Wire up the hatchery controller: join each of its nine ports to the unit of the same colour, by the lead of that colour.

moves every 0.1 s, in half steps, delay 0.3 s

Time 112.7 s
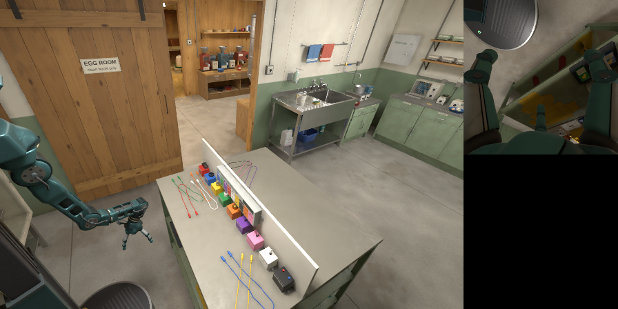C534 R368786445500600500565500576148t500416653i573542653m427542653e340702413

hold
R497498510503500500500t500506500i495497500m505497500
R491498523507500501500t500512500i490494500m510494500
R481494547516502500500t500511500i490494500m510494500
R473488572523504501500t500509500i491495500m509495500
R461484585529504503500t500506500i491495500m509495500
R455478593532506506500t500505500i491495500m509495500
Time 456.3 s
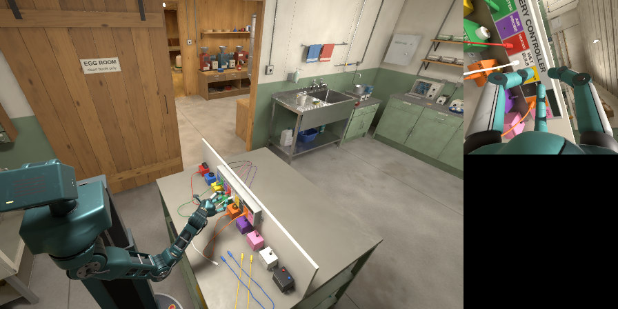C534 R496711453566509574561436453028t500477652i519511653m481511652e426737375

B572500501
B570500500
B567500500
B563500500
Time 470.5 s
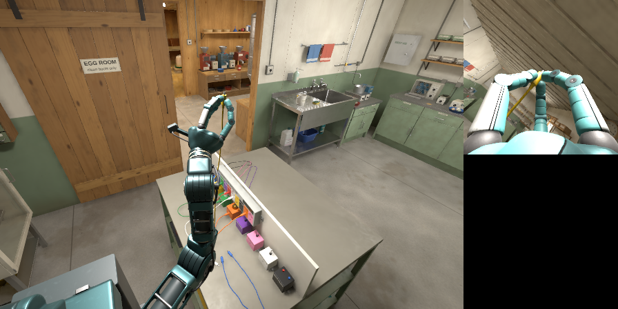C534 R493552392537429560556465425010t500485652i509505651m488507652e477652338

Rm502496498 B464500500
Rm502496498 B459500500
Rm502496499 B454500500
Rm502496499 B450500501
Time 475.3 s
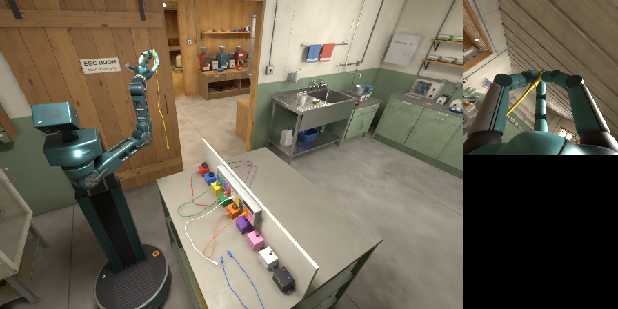C534 R393552571536429560556465425010t500485652i509505651m487507652e378653516

Rm502496499
R508512497499498502500m502496499
R523534491496494502500m502496498
R541560485495492503500m502496498
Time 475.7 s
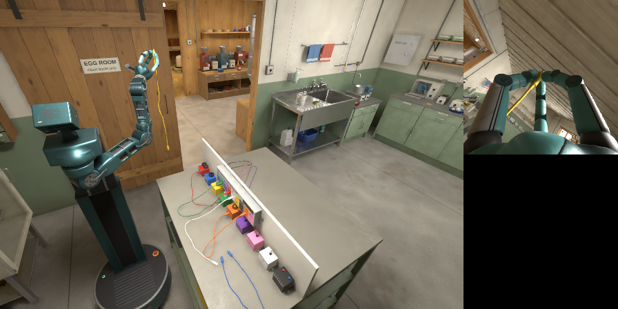C534 R393552571536429560556465425010t500485652i509505651m488507652e378653516

R555578481493488502500m502496498
R562588479492486503500m502496499
R564590478492486503500m502496499
R561590478492486503500m502496499
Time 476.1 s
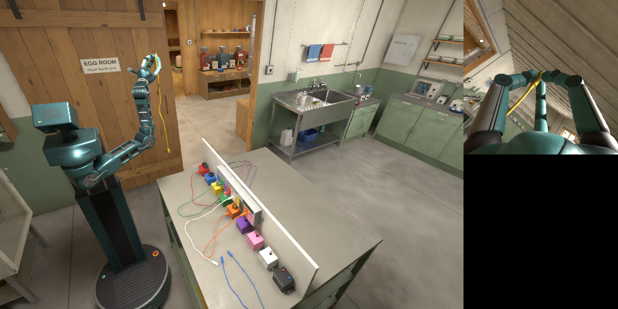C534 R399561569535432564560464429010t500485652i509505651m488507652e386662511

R558590478492486503500m502496498
R551584480492488503500t500503499m503496498
R541574483493490502500t500504499i499500500m503495498
R524560487496492502500m502496498
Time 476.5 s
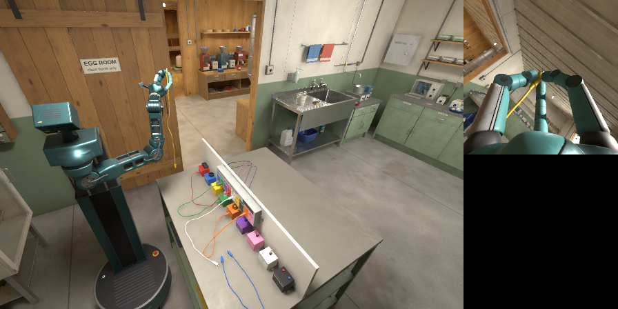C534 R412581565529437572568461438010t500485652i509505651m487507652e397676500

R509544489m502496499
R500530494m503496498
R497518497m503496498
R497510497m503496498
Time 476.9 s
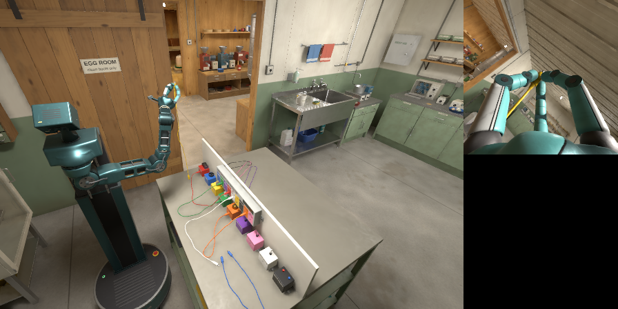C534 R420596561525440576573460444009t500485652i508505651m487507652e399686494

R498506499m503496498
R500506500m503496498
R500506500m503496498
R498504499m503496498
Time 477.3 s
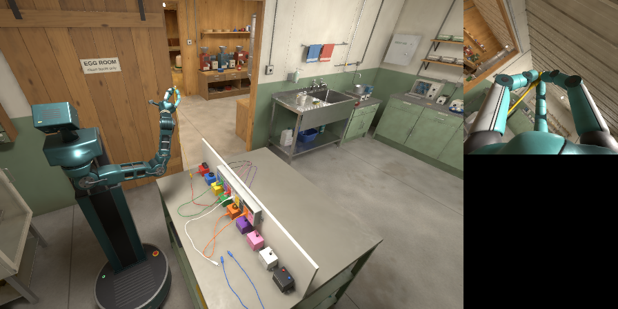C534 R419600561525440576573460444009t500486652i508505651m487507652e399689493

R498504499m503496498
R498504499m503496498
R498506499m503496498
R498506499m503496498
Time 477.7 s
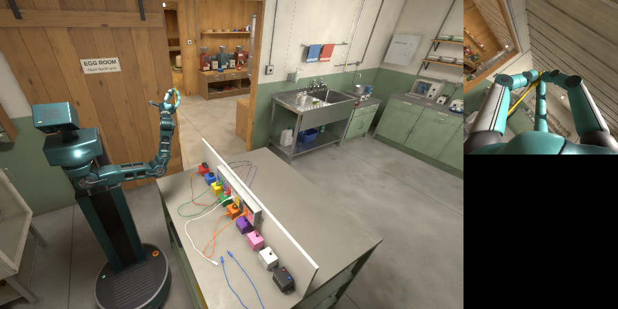C534 R419601561525440576573460444009t500486652i508505651m487507652e399690493

R498504499m503496498
R498504499m503496498
R498504499m503496498
R498506499m503496498
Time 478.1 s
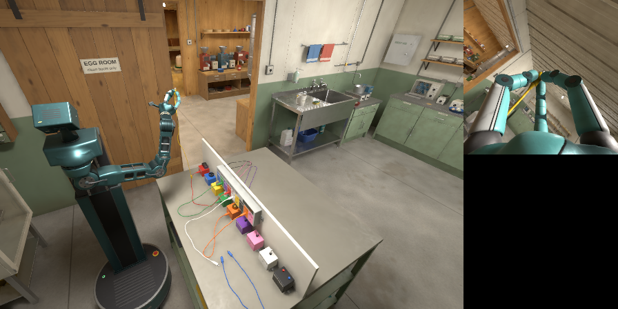C534 R419602560525440576573460444009t500486652i508505651m487507652e398691493

R500506500m503496498
R500506500m503496498
R497504500m503496498
R497504500m503496498
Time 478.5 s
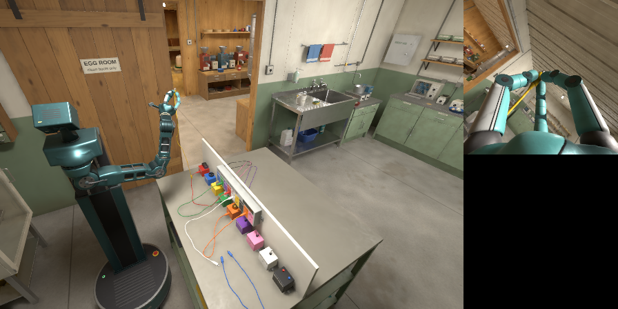C534 R419603560525440576573460444009t500486652i508505651m487507652e398693493

R498504499m503496498
R498504499m503496498
R498504499m503496498
R495508496500498500500m503496498
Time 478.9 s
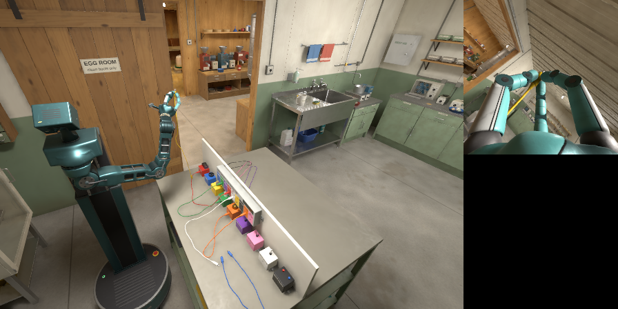C534 R419604560525440576573460444009t500486652i508505651m487507652e398694492

R492512491m503496498
R483522480500496500500m503496498
R468534467500492500500m503496498
R458544457500488500500m503496498
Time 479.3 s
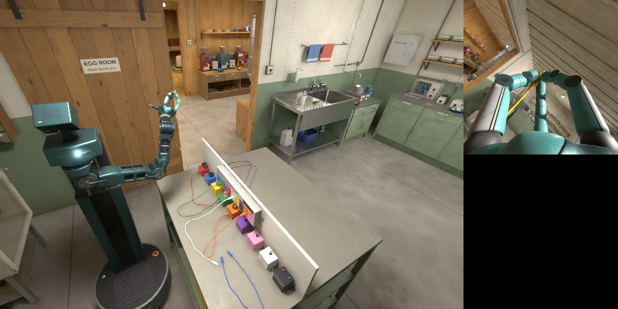C534 R418606560525440576573460445009t500486652i508505651m487507652e397695492

R451550450500486500500m503496498
R448552447500484500500m503496498
R446554446500484500500m503496498
R446556446501484498500m503495498
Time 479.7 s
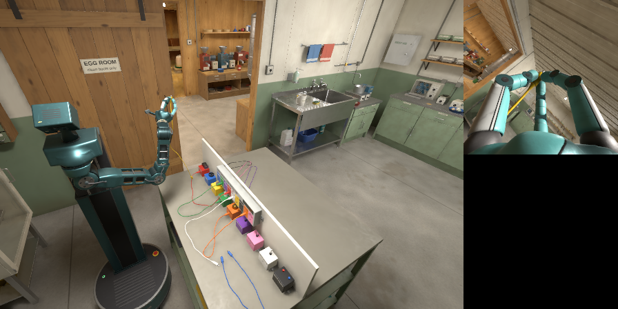C534 R412612554521440577576460449009t500486652i508505651m487507652e396702488

R449556446501484498500i499500499m504495497
R460542458500488500500t500504498i499499499m505495497
R478520479500494500500m504495497
Rt500503498m503495498
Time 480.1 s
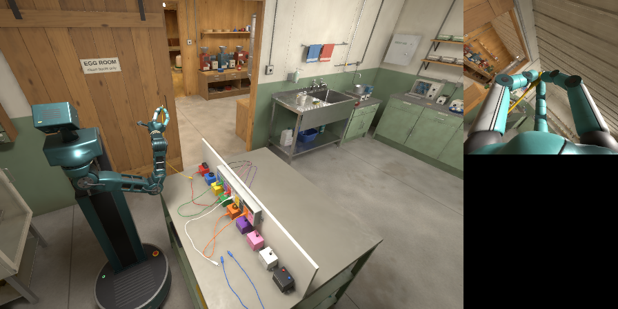C534 R399625541511440579582460458009t500486652i508505651m487507652e392718478

Ri501501501m502496499
Rm502496499
Rm503496498
R501498498m503496498
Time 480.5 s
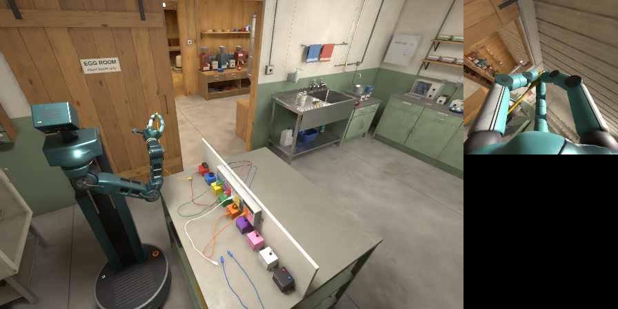C534 R395630537508440580583460462008t500485652i507504650m488507652e390721476

Rm503496498
R498502499m503496498
R486520483500494500500m503496498
R470544458500486500500m503496498
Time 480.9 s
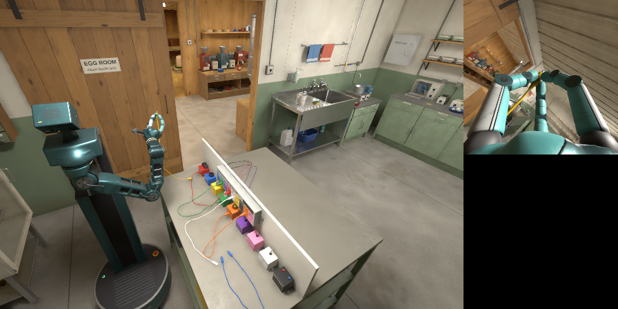C534 R395629537508440580583460462009t500486652i508505651m487507652e391721476

R463560442500482500500m503496498
R464564440500482500500m503496498
R467564443500482500500m503496498
R469564444501480498500m503496498
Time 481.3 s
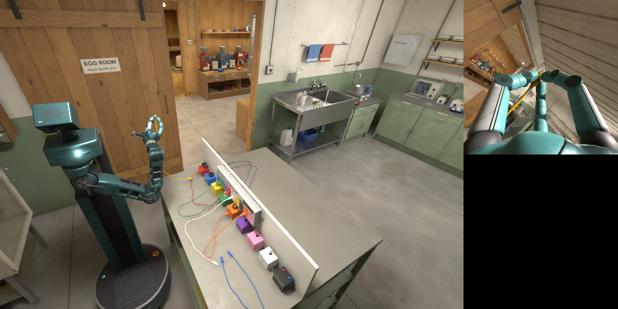C534 R391636531503440580586460467009t500486652i508505651m487507652e386728469

R473564445498484499500i499500499m504495497
R482566448497488500500m504495497
R498564456494500500500i499499499m505495497
R516562466490512499500m504495498
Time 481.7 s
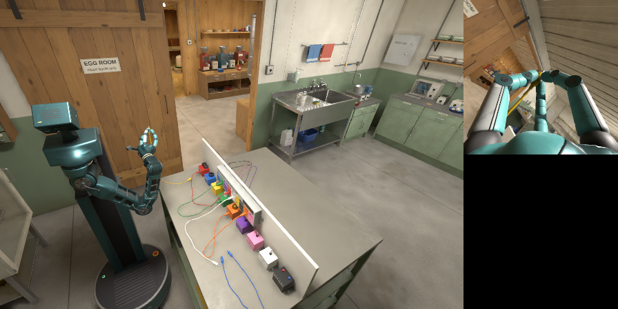C534 R384649519492440580589460479009t500486652i508505651m487507652e377738459

R532560475486522501500m503495498
R542560481483528501500i501501501m502496498
R547560482483532501500m503496498
R548560483483534501500m503496498
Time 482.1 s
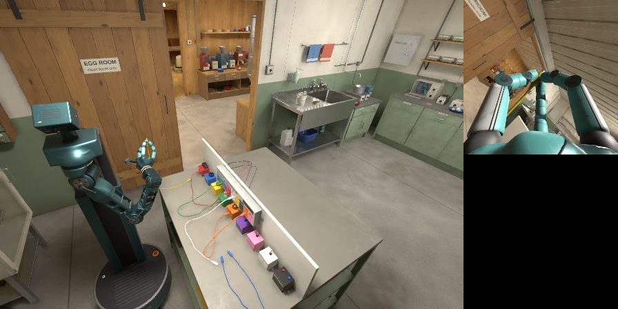C534 R384661511494444582589460479008t500485652i507504650m488507652e370743452

R547558485482534503500m503496498
R547558488480534504500m503496498
R549556497479532506500m503496498
R551554504477530509500m503496498
